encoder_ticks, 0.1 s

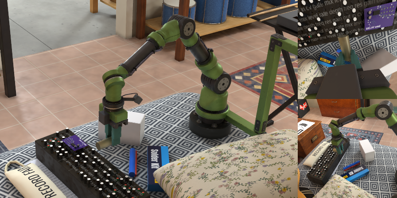R joints 5 33 10 83 -28 76 -17, 479 18 695, 0 0 -100, 4 -100 0, 23. Camera 1250 1140 1624, -55 -67 -49, -79 61 5
2105,2420,2167,2998,1733,2916,1855,23

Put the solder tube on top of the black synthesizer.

2078,2526,2158,2838,1703,2976,1833,17
